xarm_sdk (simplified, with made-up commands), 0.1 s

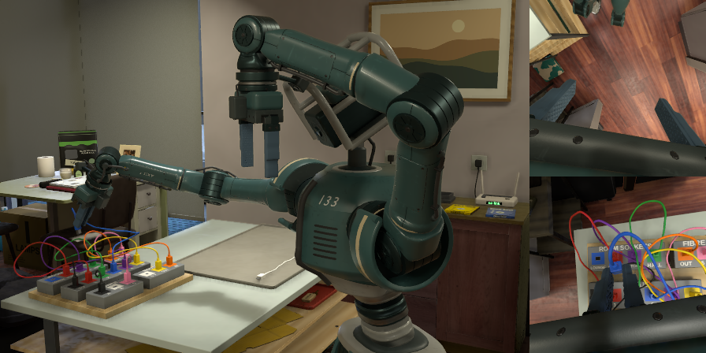R 549 -657 207, 37 -34 -86, -68 -73 0, 14. L 305 178 471, 0 0 -100, 0 100 0, 110. Base. Camera 645 1169 633, -33 -93 -17, -94 34 -1
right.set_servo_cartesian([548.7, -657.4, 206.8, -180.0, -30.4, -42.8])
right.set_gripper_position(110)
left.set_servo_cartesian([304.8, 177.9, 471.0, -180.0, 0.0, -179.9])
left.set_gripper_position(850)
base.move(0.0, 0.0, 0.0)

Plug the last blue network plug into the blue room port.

right.set_servo_cartesian([594.8, -651.4, 179.5, -180.3, -34.0, -46.5])
right.set_gripper_position(0)
base.move(-0.1, -0.1, 0.0)
